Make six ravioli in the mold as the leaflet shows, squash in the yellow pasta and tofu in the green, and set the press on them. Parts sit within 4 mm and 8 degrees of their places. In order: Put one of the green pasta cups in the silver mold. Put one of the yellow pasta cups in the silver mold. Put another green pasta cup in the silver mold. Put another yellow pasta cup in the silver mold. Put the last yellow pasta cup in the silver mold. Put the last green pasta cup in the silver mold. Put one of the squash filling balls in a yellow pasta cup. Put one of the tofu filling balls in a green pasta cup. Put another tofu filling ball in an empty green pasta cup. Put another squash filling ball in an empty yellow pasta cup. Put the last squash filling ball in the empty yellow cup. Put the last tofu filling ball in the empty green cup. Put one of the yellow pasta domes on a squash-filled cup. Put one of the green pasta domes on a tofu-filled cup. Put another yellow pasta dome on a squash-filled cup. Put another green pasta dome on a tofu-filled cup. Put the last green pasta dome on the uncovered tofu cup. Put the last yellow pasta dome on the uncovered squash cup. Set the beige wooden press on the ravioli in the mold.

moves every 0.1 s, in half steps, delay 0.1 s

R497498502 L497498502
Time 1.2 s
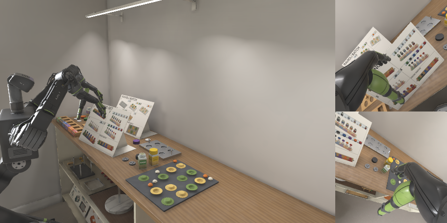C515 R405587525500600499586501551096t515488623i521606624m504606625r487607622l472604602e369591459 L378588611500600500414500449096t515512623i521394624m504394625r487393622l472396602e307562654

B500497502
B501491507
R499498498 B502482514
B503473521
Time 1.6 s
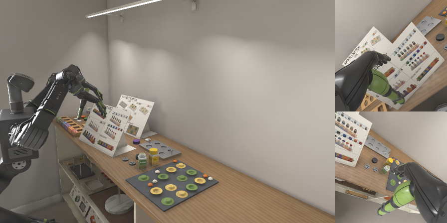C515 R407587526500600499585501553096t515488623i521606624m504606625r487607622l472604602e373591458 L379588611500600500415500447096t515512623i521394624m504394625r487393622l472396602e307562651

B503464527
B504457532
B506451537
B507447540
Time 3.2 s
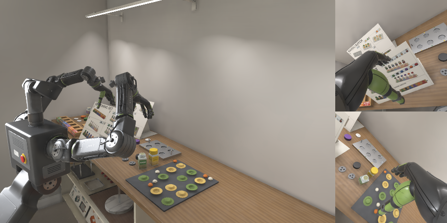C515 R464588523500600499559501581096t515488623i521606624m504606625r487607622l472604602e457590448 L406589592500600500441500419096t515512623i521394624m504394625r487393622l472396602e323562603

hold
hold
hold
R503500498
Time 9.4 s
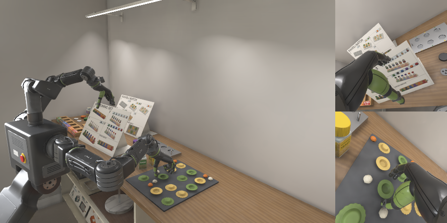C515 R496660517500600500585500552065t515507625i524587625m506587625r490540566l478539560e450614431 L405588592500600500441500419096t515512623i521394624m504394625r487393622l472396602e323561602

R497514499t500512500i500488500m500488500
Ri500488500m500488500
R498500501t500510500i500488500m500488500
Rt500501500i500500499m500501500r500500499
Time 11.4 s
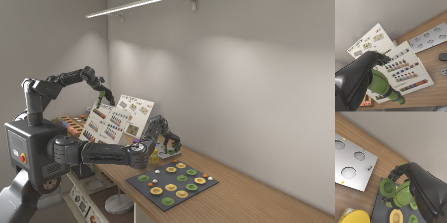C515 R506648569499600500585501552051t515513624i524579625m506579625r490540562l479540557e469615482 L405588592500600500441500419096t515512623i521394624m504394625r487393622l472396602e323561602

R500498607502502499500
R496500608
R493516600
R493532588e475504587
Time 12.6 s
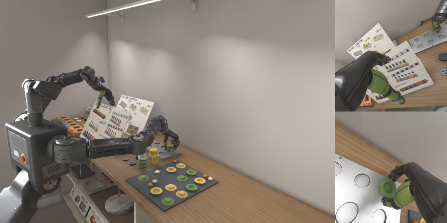C515 R506658599500600500586500551051t515513624i524579625m506579625r490540562l479540557e464618511 L405588592500600500441500419096t515512623i521394624m504394625r487393622l472396602e323561602

R498508497
R497506499t499502500
Rt500501500i500499500m500499500
R497498499t500499500i500501500m500501500
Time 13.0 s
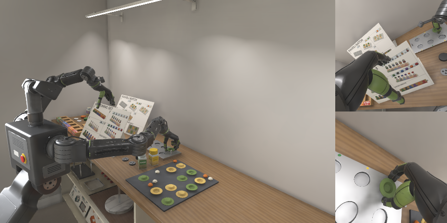C515 R506660599500600500586500551051t515513624i524579625m506579626r490540562l479540557e464619511 L405588592500600500441500419096t515512623i521394624m504394625r487393622l472396602e323561602

R497482495t500497500i500504500m500504500
R497466485t500495500i500506500m500506500
R497460452m500506500
R499468417t500498500r500500502l500500501
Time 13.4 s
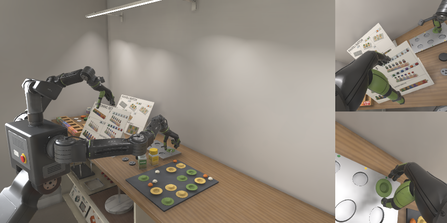C515 R506655595500600500586500551061t515509624i524584625m506584626r490540562l479540557e466617507 L405589592500600500441500419096t515512623i521394624m504394625r487393622l472396602e323561602

R499480396l500500502
R499492391r500500502
R499498391r500500502e508498390
R498500390498498501500l500499501
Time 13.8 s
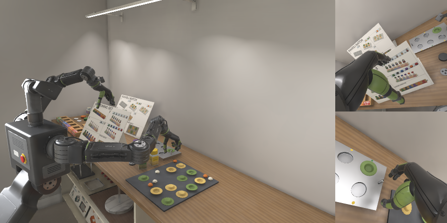C515 R506653572500600501586499551062t515508624i524585625m506586626r490540565l478540559e469617484 L406588592500600500441500419096t515512623i521394624m504394625r487393622l472396602e323561602

R498498390
R498498390
R499498391
R499502398l501500500
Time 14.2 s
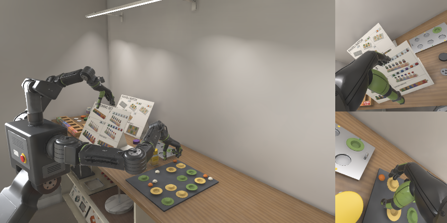C515 R507654546500600500585500552062t515508624i524585625m506586626r490540566l478539559e466617461 L405588592500600500441500419096t515512623i521394624m504394625r487393622l472396602e323561602

R497508421
R496512450
R498506478
R498500494
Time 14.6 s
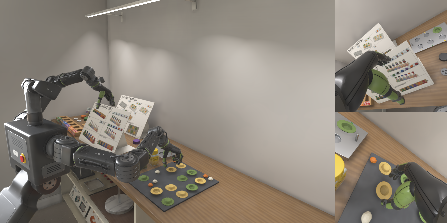C515 R507656537499600500585500552062t515508624i524585625m506586626r490540566l479539559e462616450 L405588592500600500441500419096t515512623i521394624m504394625r487393622l472396602e323561602

hold
hold
hold
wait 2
R499496498
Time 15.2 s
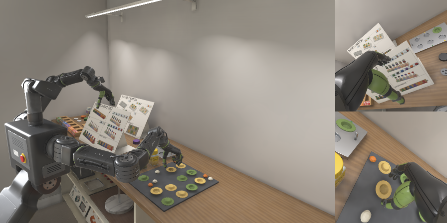C515 R507656537499600500585501552062t515508624i524585625m506586626r490540566l479539559e462616450 L405588592500600500441500419096t515512623i521394624m504394625r487393622l472396602e323561602

hold
hold
hold
R496512500499502498500
R496528500
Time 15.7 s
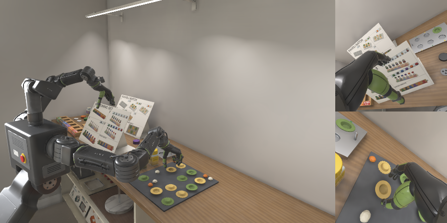C515 R507658536500600500586500551062t515508624i524585625m506586626r490540566l479539559e462616450 L405588592500600500441500419096t515512623i521394624m504394625r487393622l472396602e323561602

R496530500
R497522499502500499500t500506500i500494500m500494500
R497512499t500512500i500487500m500488500
R497504499t500512500m500488500
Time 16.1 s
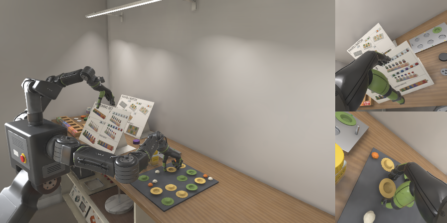C515 R507662536500600500586500551052t515513624i524579625m506580626r490540566l479539559e462617449 L406588592500600500441500419096t515512623i521394624m504394625r487393622l472396602e323561602

Rt500502500i500496500
Ri499501500m500501499r500500499l500500499
Rr500500498l500500498
R497496499t501503500
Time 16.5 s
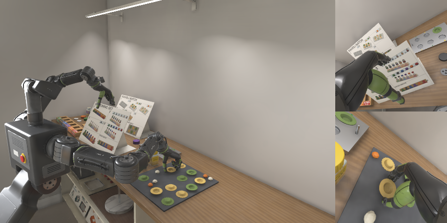C515 R506663536500600500586500551051t515513625i523579626m506578625r490540565l479539558e462617449 L405588592500600500441500419096t515512623i521394624m504394625r487393622l472396602e323561602

R497486499t501504500i500499500m500499500r500500498
R498470501
R497446507
R497432518
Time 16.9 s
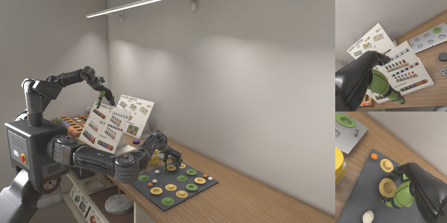C515 R507657537500600500586500551051t515513625i524579626m506579625r490540563l479539557e462617450 L406588592500600500441500419096t515512623i521394624m504394625r487393622l472396602e323561602

R498442549
R500460581e529494579
R500480600e529494593
R498492604
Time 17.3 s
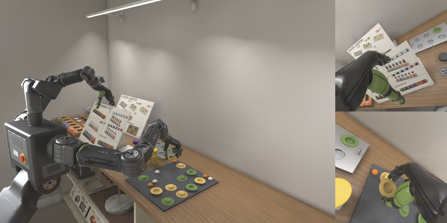C515 R507648552500600500586500551051t515513625i524579626m506579626r490540563l479539557e467615465 L405588592500600500441500419096t515512623i521394624m504394625r487393622l472396602e323561602

R492496603
R487494601
R482496602
R481498603
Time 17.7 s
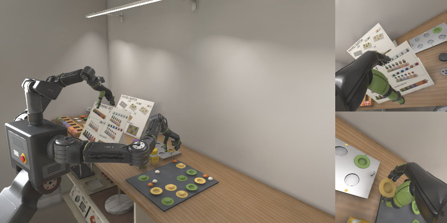C515 R505648575500600500586500551051t515513625i524579626m506579626r490540563l479539557e469615487 L405588592500600500441500419096t515512623i521394624m504394625r487393622l472396602e323561602

R478498602
R472498601500500500500e477490598
R468498599t499503500i500498500r500501499l500501499e472488597
R467498597e465488594
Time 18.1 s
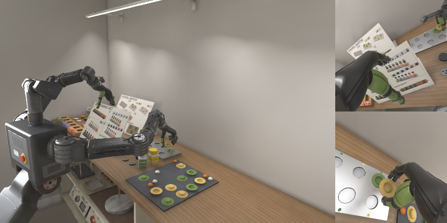C515 R500647597500600499586500551051t515513625i524579626m506579626r490540563l479539557e465614509 L406589592500600500441500419096t515512623i521394624m504394625r487393622l472396602e323561602

R466516588e462504589
R471530576e462512574
R480546546e476520544
R490538518
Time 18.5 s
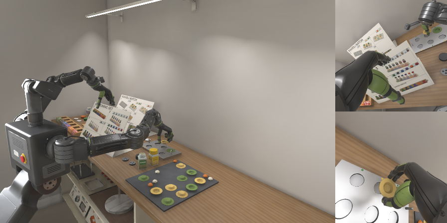C515 R494655613501600499586500551050t514513625i524579626m506579626r490541562l478540556e458615524 L405588592500600500441500419096t515512623i521394624m504394625r487393622l472396602e323561602

R496524500
hold
hold
hold
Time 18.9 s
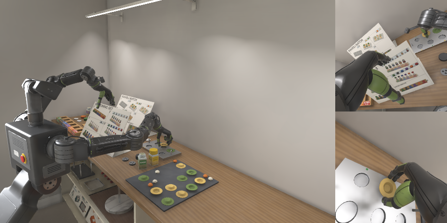C515 R494657613501600500586499551050t514513625i524579626m506579626r490541562l478540556e458617524 L405588592500600500441500419096t515512623i521394624m504394625r487393622l472396602e323561602

R500506500
R501514502
R500512500
R499504498t501502500m500499500
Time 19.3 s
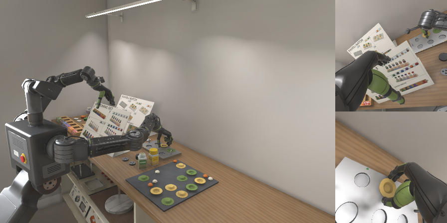C515 R494660613501600500586500551051t514513625i524579626m506579626r490541562l478540556e457618524 L405588592500600500441500419096t515512623i521394624m504394625r487393622l472396602e323561602

R497500499t500501500i500499500m500499500
R496498498t500499500i500501500m500501500
R498482494t500497500i500504500m500503500
R506464484500502500500t500495500i500506500m500506500
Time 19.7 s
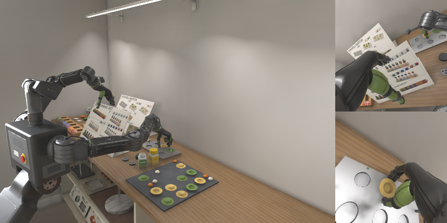C515 R494659613501600500586500551053t514512625i524580626m506580626r490541562l478540556e458618524 L405588592500600500441500419096t515512623i521394624m504394625r487393622l472396602e323561602

R520460454i500506500m500506500r500500502l500500501
R535470421500504500500i500503500m500504500l500500502
R545484400500506500500l500499502
R547494396501504502500t501500500r500500502l500500501e534500409
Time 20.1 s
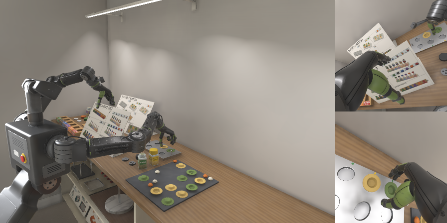C515 R501653598501600500587499549063t514508625i524585626m506586626r490541564l478540558e464617510 L405588592500600500441500419096t515512623i521394624m504394625r487393622l472396602e323561602

R547498396501504502500l500500501e527500409
R545496397500504500500r500499501l501500501e519504412
R544498398498504501500e512504416
R544498398498506501500e507498419
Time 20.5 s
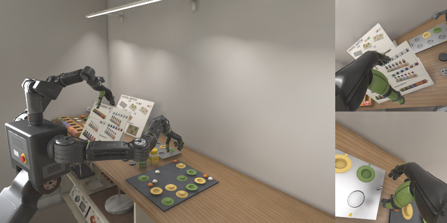C515 R512653576500600500589500546062t515508625i524585626m506586626r490540566l479539559e469617490 L406588592500600500441500419096t515512623i521394624m504394625r487393622l472396602e323561602

R547498399500506500500
R545498397500504500500
R545498397500504500500
R547496399500504500500
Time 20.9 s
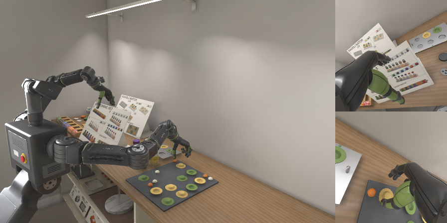C515 R523654554500600501590500543062t515508625i524585626m506586626r490540566l479539559e469617473 L406588592500600500441500419096t515512623i521394624m504394625r487393622l472396602e323561602

R547498399500504500500
R543500404500506500500
R532506425
R521512451
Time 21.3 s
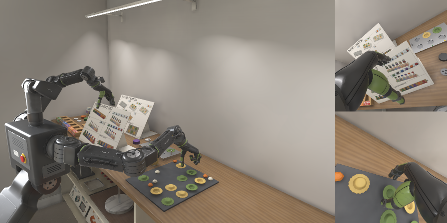C515 R532655534499600501592500540062t515508625i524585626m506586626r490540566l479539559e466617461 L405588592500600500441500419096t515512623i521394624m504394625r487393622l472396602e323561602

R508508476
R500500493
hold
hold
R497510499497502499500
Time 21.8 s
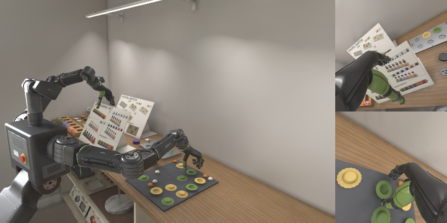C515 R534656531499600501592500540062t515508625i524585626m506586626r490540566l479539559e466618459 L405589592500600500441500419096t515512623i521394624m504394625r487393622l472396602e323561602

R497524499
R496528500
R497520499t500504500i500495500m500494500
R497512499t500510500i500489500m500488500
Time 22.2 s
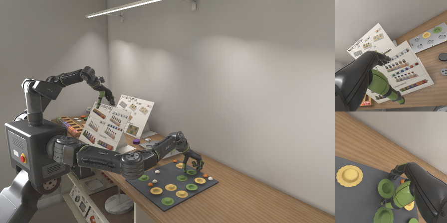C515 R534662531499600499592501539061t515509625i524584626m506585626r490540566l479539559e466619459 L406588592500600500441500419096t515512623i521394624m504394625r487393622l472396602e323561602

R497504499t500510500i500489500m500488500
Rt500510500i500489500m500489500
R497498499t500501499i500500499m500500499
Rr500501498l500500498
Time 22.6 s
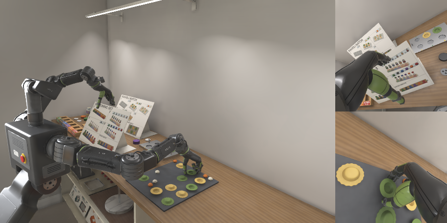C515 R534663531500600500592501539049t515512625i524576626m506576627r490540566l479539559e466619459 L405588592500600500441500419096t515512623i521394624m504394625r487393622l472396602e323561602

R497496499i499502499
R497482499500498500500t500504500i499499500m500498500r500501498l500500498
R495466503500494500500
R487446513500484500500
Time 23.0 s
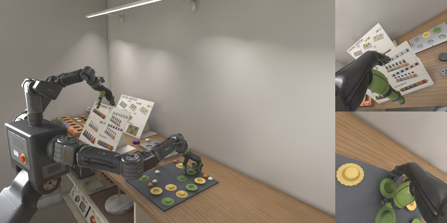C515 R534661531499600500592501540051t515512624i524579625m506578626r490541564l479540557e466619459 L406588592500600500441500419096t515512623i521394624m504394625r487393622l472396602e323561602

R475434528500476500500e504482509
R456446554502470499500e507484515
R440472577500470500500
R432490587499470498500
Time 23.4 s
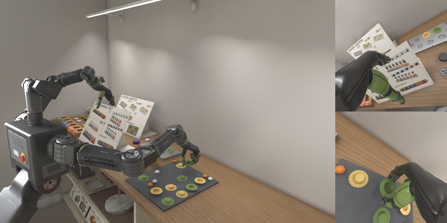C515 R527650540500600500583500556051t515512624i524578625m506578626r490541563l479540557e467616463 L405589592500600500441500419096t515512623i521394624m504394625r487393622l472396602e323562602

R431492589500470500500
R432496587500470500500
R430498588500470500500
R431498585500472500500
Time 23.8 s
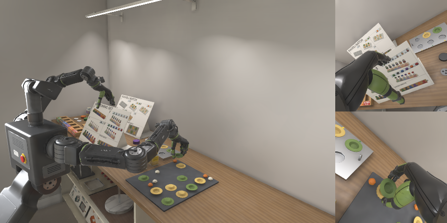C515 R513649559500600499568500573051t515512624i524578625m506578626r490541563l479540557e469617472 L406588592500600500441500419096t515512623i521394624m504394625r487393622l472396602e323561602

R430496588500472500500e505498556
R430496588502470499500e504494557
R432494587502470499500
R432496587500470500500
